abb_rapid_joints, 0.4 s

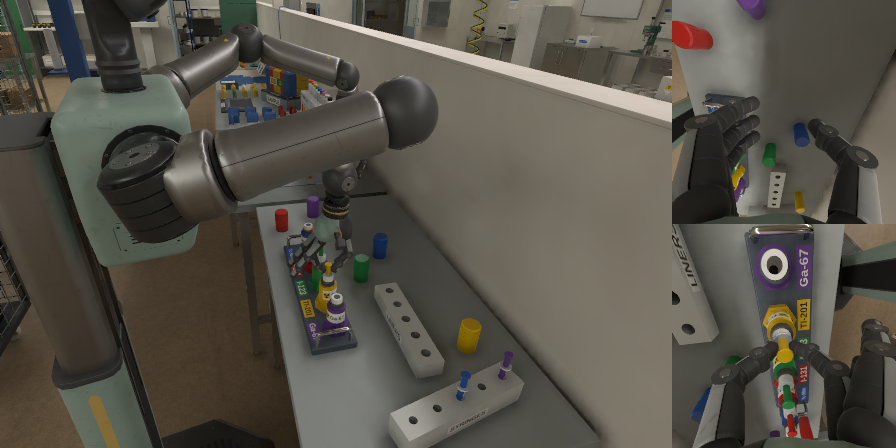R joints 108 15 -118 113 -61 12 17, 413 -36 142, -9 2 -100, -98 17 9, 10, tips 0 -15 145, 23 89 140, 0 13 147, -23 89 140. L joints 115 33 -129 80 -69 25 -54, 621 298 219, 1 0 -100, 99 -13 1, 56, tips 0 38 145, 23 -36 147, 0 -36 147, -23 -36 147. Torso joints 823. Base. Camera 84 -775 721, 37 79 -49, 91 -41 2
T_ROB_R: MoveAbsJ [107.6,14.7,-117.6,113.4,-60.8,11.9,16.5], vmax, fine, tool0;
T_ROB_R: g_MoveTo 9.9;
T_ROB_R: Set_thumb [0.0,-14.9,144.7];
T_ROB_R: Set_index [23.0,89.3,139.6];
T_ROB_R: Set_middle [0.0,12.7,146.8];
T_ROB_R: Set_ring [-23.0,89.3,139.9];
T_ROB_L: MoveAbsJ [115.5,33.1,-129.1,79.6,-69.2,24.7,-53.7], vmax, fine, tool0;
T_ROB_L: g_MoveTo 56.2;
T_ROB_L: Set_thumb [0.0,37.7,144.7];
T_ROB_L: Set_index [23.0,-36.0,146.6];
T_ROB_L: Set_middle [0.0,-36.2,146.9];
T_ROB_L: Set_ring [-23.0,-36.1,146.5];
Set_torso [822.6];
Set_base [0.0,0.0,0.0];

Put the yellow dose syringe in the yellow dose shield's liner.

T_ROB_R: MoveAbsJ [110.3,16.1,-117.1,114.4,-61.2,14.4,17.5], vmax, fine, tool0;
T_ROB_R: g_MoveTo 16.4;
T_ROB_R: Set_thumb [0.0,-19.3,144.8];
T_ROB_R: Set_index [23.0,89.7,140.2];
T_ROB_R: Set_middle [0.0,16.5,146.5];
T_ROB_R: Set_ring [-23.0,90.8,138.3];
T_ROB_L: MoveAbsJ [115.4,33.1,-129.1,79.8,-69.1,24.5,-53.6], vmax, fine, tool0;
T_ROB_L: g_MoveTo 55.6;
T_ROB_L: Set_thumb [0.0,37.3,144.6];
T_ROB_L: Set_index [23.0,-36.7,146.8];
T_ROB_L: Set_middle [0.0,-35.8,146.9];
T_ROB_L: Set_ring [-23.0,-36.3,146.6];
Set_torso [824.2];
Set_base [-0.1,-0.1,0.0];
